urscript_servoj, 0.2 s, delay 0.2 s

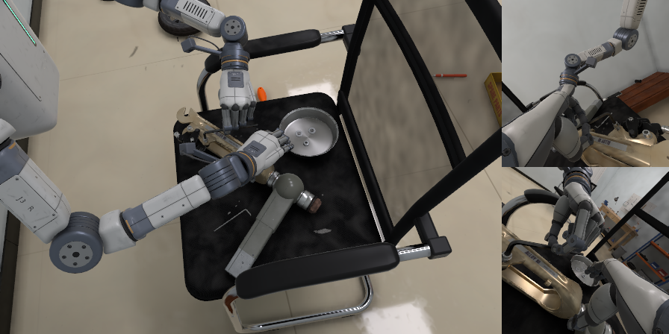R joints 16 32 -18 90 64 -51 -37, 493 -149 532, 18 18 -97, 69 67 25, 88, tips 15 -5 124, 21 99 125, 4 99 125, -12 99 122, -28 99 105. L joints 54 15 -70 58 123 -61 -76, 425 -87 572, -23 -44 -87, 1 89 -46, 0, tips 18 -37 106, 19 -52 108, 7 -44 65, -10 -42 57, -21 -41 52. Torso joints 302. Camera 426 -604 1312, 4 49 -87, 98 -20 -7
servoj([0.2754, 0.5598, -0.3183, 1.5729, 1.1111, -0.8965, -0.6545]) # right
rq_move(21) # right
set_thumb([0.015, -0.005, 0.124]) # right
set_index([0.021, 0.099, 0.125]) # right
set_middle([0.004, 0.099, 0.125]) # right
set_ring([-0.012, 0.099, 0.122]) # right
set_little([-0.028, 0.099, 0.105]) # right
servoj([0.9412, 0.2672, -1.2173, 1.0071, 2.1530, -1.0573, -1.3333]) # left
rq_move(255) # left
set_thumb([0.018, -0.037, 0.106]) # left
set_index([0.019, -0.052, 0.108]) # left
set_middle([0.007, -0.044, 0.065]) # left
set_ring([-0.010, -0.042, 0.057]) # left
set_little([-0.021, -0.041, 0.052]) # left
set_torso([0.302])

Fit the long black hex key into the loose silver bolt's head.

servoj([0.2769, 0.5621, -0.3174, 1.5785, 1.1097, -0.9008, -0.6484]) # right
rq_move(22) # right
set_thumb([0.015, -0.005, 0.125]) # right
set_little([-0.028, 0.099, 0.106]) # right
servoj([0.9651, 0.2573, -1.2511, 0.9882, 2.1847, -1.0701, -1.3807]) # left
rq_move(254) # left
set_thumb([0.019, -0.041, 0.104]) # left
set_index([0.020, -0.047, 0.105]) # left
set_ring([-0.011, -0.043, 0.057]) # left
set_torso([0.300])
